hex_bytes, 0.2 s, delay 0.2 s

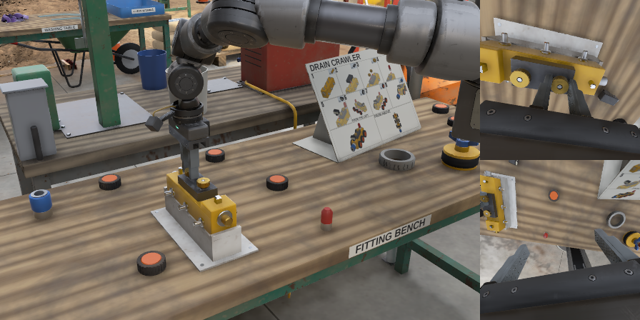R 148 200 1150, 0 100 0, 60 0 80, 110. L -116 487 989, 0 100 0, -49 0 87, 26. Base. Camera 1448, -1 42 91, 100 1 0

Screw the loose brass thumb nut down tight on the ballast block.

80080080080080080000080180680180D804BD3FFF800800800
